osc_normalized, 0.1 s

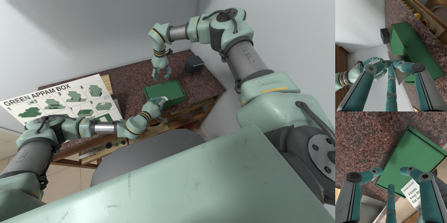R 626 -173 986, 7 0 -100, -100 1 -7, 47, tips 0 -31 147, 27 16 147, -27 16 147. L 452 -120 971, 64 -70 -32, -45 -1 -89, 1, tips 0 13 145, 5 -1 146, -7 -2 146. Base. Head -20 59. Camera 90 -24 1480, 48 -17 -86, -34 -94 0

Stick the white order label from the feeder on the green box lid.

[0.000, 0.000, 0.000, 0.000, 0.000, 0.000, 0.34, 0.000, 0.000, 0.000, 0.000, 0.000, 0.000, 0.000, 0.000, 0.000, 0.000, 0.000, 0.000, 0.000, 0.000, 0.000, 1.00, 0.000, -0.007, -0.005, -0.006, 0.001, -0.005, 0.000, 0.000, 0.000, 0.000, 0.000, 0.000, 0.000, 0.000]
